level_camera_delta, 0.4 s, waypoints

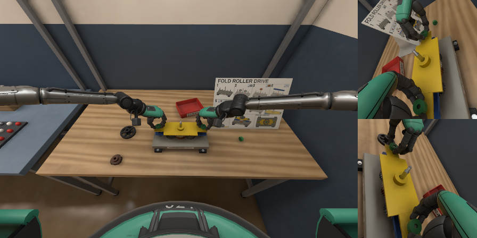R 124 476 372, 1 100 -1, -73 1 68, 20, tips 14 28 124, 24 62 126, 6 64 125, -10 43 56, -22 42 51. L -106 477 376, -1 100 1, -90 -1 -44, 20, tips 14 -29 124, 24 -64 126, 7 -63 125, -10 -42 56, -22 -42 51. Base. Head 0 47. Camera 605, 0 75 66, 100 0 0

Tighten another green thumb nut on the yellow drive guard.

R500500499500565500485t503517496i498490497m500492497r500500500l501499501 L500500498498565499485t502484495i498511497m500510496r500499499l500500500 B500500500 E500499
